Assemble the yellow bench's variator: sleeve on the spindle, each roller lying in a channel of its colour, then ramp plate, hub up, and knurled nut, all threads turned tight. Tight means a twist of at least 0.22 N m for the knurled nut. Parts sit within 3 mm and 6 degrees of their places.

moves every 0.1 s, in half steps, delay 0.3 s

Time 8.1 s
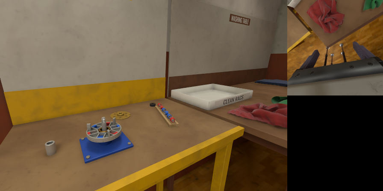C515 R648493371499600500599501517110e710459308

hold
B501502500
B505507500
B511515500
B517523500
B521530500
B525535500
B528539500
B530541500
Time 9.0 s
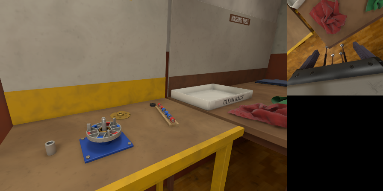C515 R643493374499600500599501517110e704459311

B530542500
B529541500
B528539500
B526536500
B522531500
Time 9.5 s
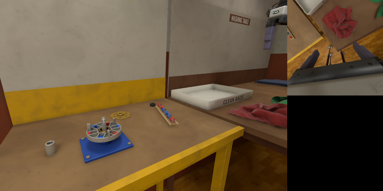C515 R621493385499600500599501517110e682459321

B517525500
B512518500
B507510500
hold
hold
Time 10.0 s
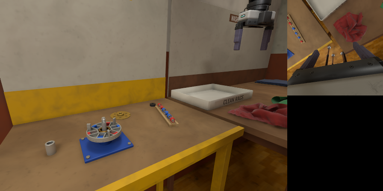C515 R603493393499600500599501517110e663458331

hold
hold
hold
R490504496500500500460
R476508491500500500460
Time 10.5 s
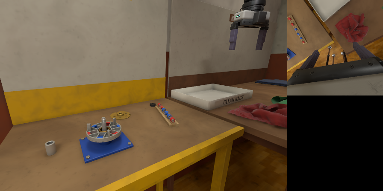C515 R599493395499600500599501517110e660458332

R448516483500500500460
R427524477500498500460
R408530471500498500460e475506542
R402534468500498500469e470518557
R398534467
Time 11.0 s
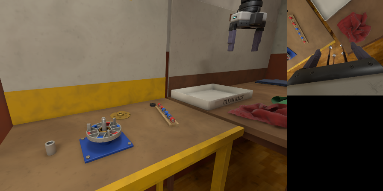C515 R596494394499600500599501517097e659458334

R396534465e454514563
R396532465e447520568
R396534465
R397534468500498500500
R396534465e424518566
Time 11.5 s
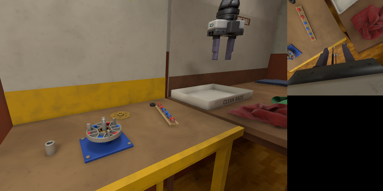C515 R569503385500600500598500518044e650460347

R396534465e418524566
R396534465e415514555
R398532467501498501500e410504545
R396532465e403528550
R396534465e399532546
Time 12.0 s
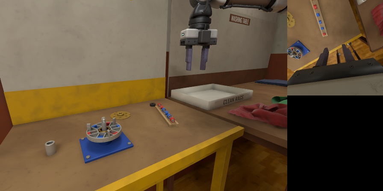C515 R543512376500600500598500519044e632464364

R397536468
R397532468
R396532465499498501500
R396532465
R396534465501498501500
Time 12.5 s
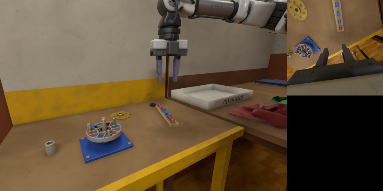C515 R519520368500600500598500520044e607468375

R396534465501498501500
R395532467
R397532468
R398532467501498501500
R396534465
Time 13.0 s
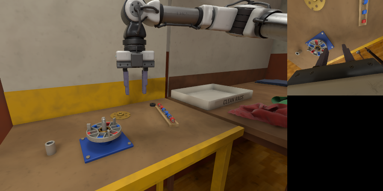C515 R490529358500600500598500521044e579471377

R396534465
R395532467499498501500
R395532467
R395532467
R398532467
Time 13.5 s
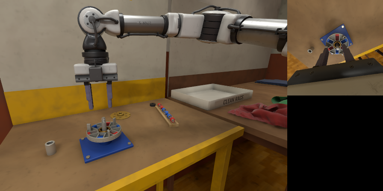C515 R464538349501600500597499522044e552477370

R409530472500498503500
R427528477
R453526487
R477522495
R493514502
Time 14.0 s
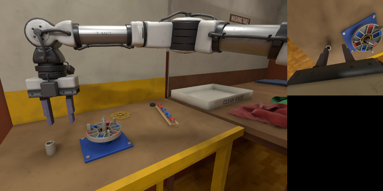C515 R438546340501600499597499524044e528485355

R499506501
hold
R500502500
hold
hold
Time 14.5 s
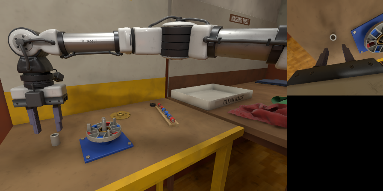C515 R432551338500600500597500524044e522489349

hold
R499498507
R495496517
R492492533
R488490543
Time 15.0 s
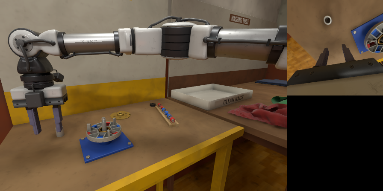C515 R432551338500600500597500524044e522489349

R489494544
R490500537
R493508523
R496512510
hold
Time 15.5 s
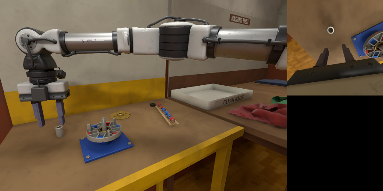C515 R430550346500600500597500524044e521489348

R499504501
hold
hold
hold
hold
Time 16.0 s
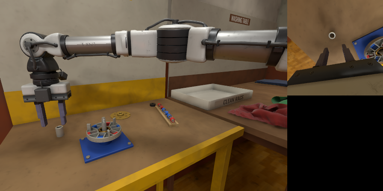C515 R429551349500600500597500524044e519491347

hold
R498496511
R494492524
R488488537
R486490542
R492500533
R497512519
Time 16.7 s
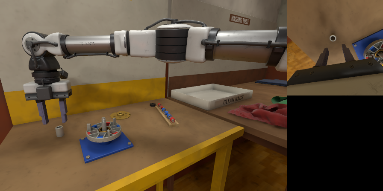C515 R428550352500600500597500524044e519491346

R497512506
R499506501
R499502501
hold
hold
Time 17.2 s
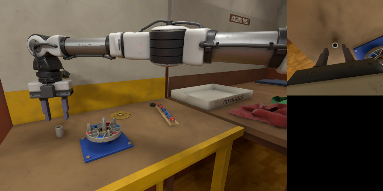C515 R426551358500600500597500524044e515492340

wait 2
R501506499
R501516496
R501528496
R500536497
R500532500
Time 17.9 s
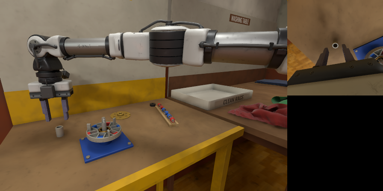C515 R426552358500600500597500524044e515493340

R500522500500500500476
R500510500
R500506500
hold
R500502500500500500494
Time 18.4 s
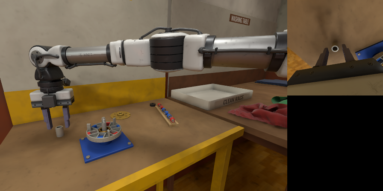C515 R426559358500600500597500524044e515496341

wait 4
R500488500
R500472500
R501446499
R510428495
R533422490
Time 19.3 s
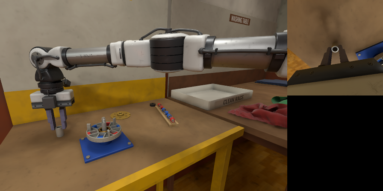C515 R426559357500600500597500524023e515496341

R562428486501498499500
R584436482
R595444476
R603458472
R609474472499498499500
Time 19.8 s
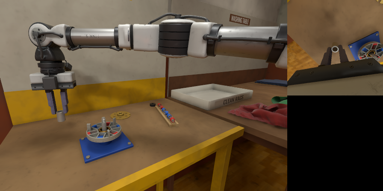C515 R432543356500600501597500524023e523486350

R605490474
R592498476499498499500e580476537
R567502483
R543502488
R519502493
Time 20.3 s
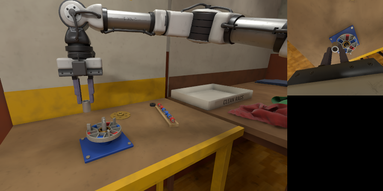C515 R458533350499600501597500526023e547476367

R508502497
hold
hold
hold
hold
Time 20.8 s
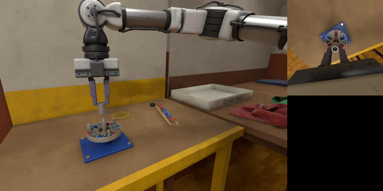C515 R468533347500600500596500526023e556474371

hold
R503504497
R504510493
R504518493
R503522497
R501524499
R500524500
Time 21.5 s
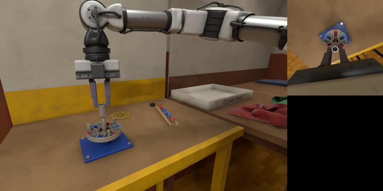C515 R468535346500600500597500526023e556474371

R500526500
R500530500
R500534500
R499536501
R499534501
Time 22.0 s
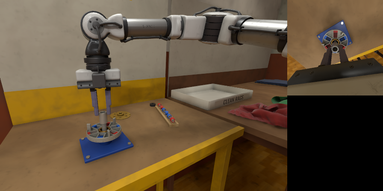C515 R469540346500600500596500526023e556477372

R500534503
R500532503
R499524504
R499512504
hold
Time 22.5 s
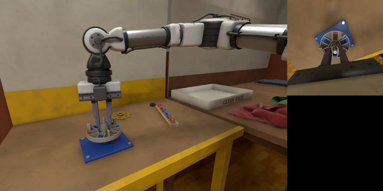C515 R469549345500600500596500526023e555481372

hold
R499502504500500500510
R499500504500500500504
hold
hold
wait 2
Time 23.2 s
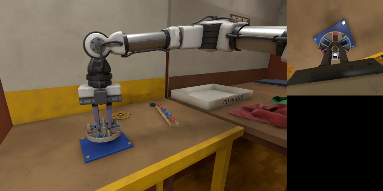C515 R469551345500600500596500526029e555482373

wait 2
R501486499
R501472499
R504454504
R509444514
R526452534
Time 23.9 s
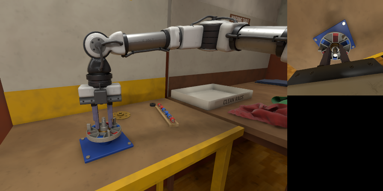C515 R469551346500600500596500526027e555482373

R544472556
R558490576
R565498586500498500496
R568504589
R568506589
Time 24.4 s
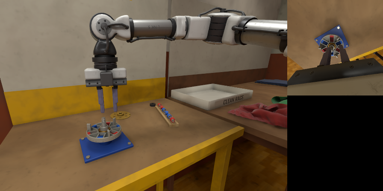C515 R474540352500600500596500526027e562477374

R567510590
R567514590
R568516589
R568518589
R568518589
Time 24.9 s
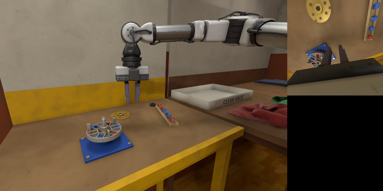C515 R488540372499600500596501527023e582478379

R567518590
R567518587501498499500
R565518586
R556516575
R547516561
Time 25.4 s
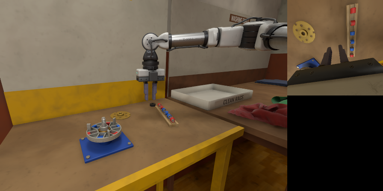C515 R505544395499600500596501527023e597482380

R529518537
R514520518
R503516506
hold
R500502500
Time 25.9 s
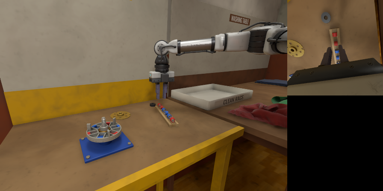C515 R520549414500600500596500528023e604485380

hold
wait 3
R500504497500502500500
R500510494500506500500
R501518490500510500500
R501524487500514500500
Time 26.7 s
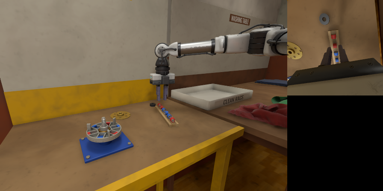C515 R521552416500600501596500528023e604486380

R501532487499512499500
R501534490499508499500
R501526496
R500516500500502500485
R500508500
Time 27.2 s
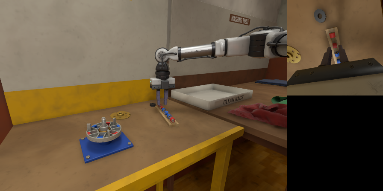C515 R521557413501600500598499519023e605488380

R500504500
R500502500
hold
hold
hold
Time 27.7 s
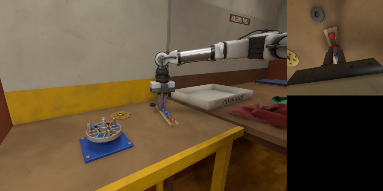C515 R521561412501600500598499518014e605490380

hold
R500502500509500502500
R501502501517500505500
R501502501527500506500
R500504500533500505500
R500504500536500505500
R500502500534500507500
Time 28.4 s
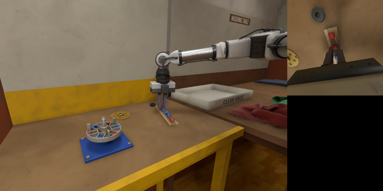C515 R521561412500600504598500518013e607489380

R499502501533500505500
R500500503533500505500
R501500501533498505500
R500500500531498504500
R500500500521500503500
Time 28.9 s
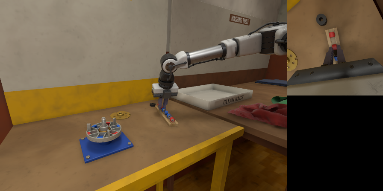C515 R521561413493593535598500518013e612484378

R499500501511500502500
R500494503
R500490500
R500488500
R500492500
